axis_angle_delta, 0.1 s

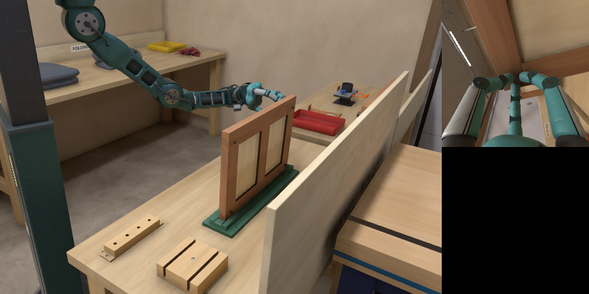R 606 -296 1042, 31 -95 -4, 66 25 -70, 11, tips 0 -12 151, 15 9 153, -10 6 152. Base. Camera -242 -1106 1422, 54 73 -43, 81 -58 3

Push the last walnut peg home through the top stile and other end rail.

position: -0.2 0.7 -0.2; rotation: 0.68 0.71 0.16 0.3; gripper: 1.2; thumb: 0.0 -0.1 -0.1; index: 0.0 0.0 0.0; middle: 0.0 -0.1 -0.1
base: 0.0 0.0 0.0
